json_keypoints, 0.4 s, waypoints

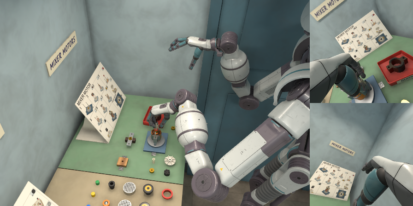R 628 -8 423, 54 21 -81, 82 9 57, 119, tips 21 -14 152, 30 130 154, 6 130 154. L 636 207 109, 8 5 -100, -92 -39 -10, 15, tips 22 -40 153, 34 -75 155, 8 -76 154. Base. Camera 86 1158 1156, 40 -66 -63, -85 -52 1
{"right": {"points": [562.6, -33.2, 520.6, 570.8, -13.9, 383.5, 684.6, -2.0, 462.5], "thumb": [21.3, -13.6, 151.9], "index": [29.9, 129.8, 153.5], "middle": [5.8, 130.4, 154.5]}, "left": {"points": [626.1, 201.2, 228.0, 620.2, 200.2, 106.9, 652.2, 213.7, 110.2], "thumb": [21.9, -40.0, 153.2], "index": [34.0, -74.8, 155.0], "middle": [8.5, -75.9, 154.5]}, "base": [0.0, 0.0, 0.000]}

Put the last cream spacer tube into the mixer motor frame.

{"right": {"points": [561.2, -32.6, 519.1, 571.1, -14.3, 382.0, 683.9, -2.1, 462.2], "thumb": [21.3, -13.5, 151.9], "index": [30.0, 129.5, 153.6], "middle": [5.7, 130.2, 154.5]}, "left": {"points": [624.4, 206.0, 280.5, 613.3, 202.8, 158.8, 655.7, 220.7, 163.3], "thumb": [21.9, -34.1, 153.2], "index": [33.5, -81.3, 154.6], "middle": [8.5, -80.7, 154.6]}, "base": [0.2, -0.2, 0.000]}
